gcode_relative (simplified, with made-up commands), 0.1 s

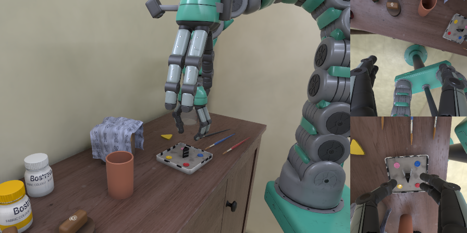R 401 -307 1011, -1 0 -100, -76 65 1, 48, tips 0 -33 145, 12 31 147, -12 31 147. L 436 12 1218, 0 0 -100, -40 -92 0, 126, tips 0 75 145, 12 -74 147, -12 -74 147. Camera 488 391 1302, -5 -94 -33, -100 4 4

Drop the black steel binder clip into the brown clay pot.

T1 G91 G1 X0.1 Y0.2 Z-1.1 A0.0 B0.0 C0.2 S47.6
